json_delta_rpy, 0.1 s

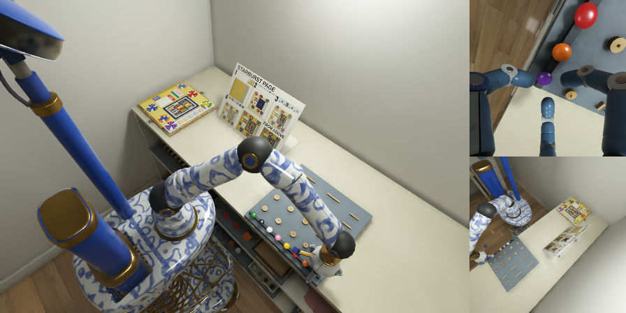R 302 -460 51, 0 0 -100, 100 -1 0, 35, tips 0 -26 132, 22 13 133, -22 13 133. Base. Camera -64 -443 983, 42 45 -79, 73 -69 0

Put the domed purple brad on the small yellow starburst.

{"arm": {"position": {"x": 0.6, "y": -0.9, "z": -6.6}}}
